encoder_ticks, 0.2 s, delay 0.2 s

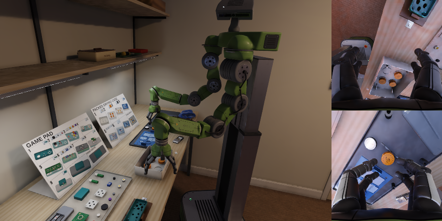R joints 20 -15 49 66 136 126 -86, 448 -327 78, 0 1 -100, -93 -37 0, 40, tips 18 -28 146, 18 28 146, -18 28 147, -18 -28 147. L joints 20 -10 41 79 56 -142 -146, 445 330 116, 1 -1 -100, 100 -2 1, 125, tips 18 71 147, 18 -70 147, -18 -70 147, -18 71 147. Torso joints 802. Base. Camera 515 1129 730, -10 -93 -35, -100 9 3
2272,1880,2610,2801,3596,3479,1075,40,18,-28,146,18,28,146,-18,28,147,-18,-28,147,2280,1933,2513,2951,2685,433,387,125,18,71,147,18,-70,147,-18,-70,147,-18,71,147,802,0,0,2048

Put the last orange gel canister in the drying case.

2277,1895,2573,2793,3620,3429,1100,40,18,-28,146,18,28,146,-18,28,147,-18,-28,147,2280,1932,2514,2952,2684,432,388,125,18,71,147,18,-70,147,-18,-70,146,-18,70,147,802,0,0,2048
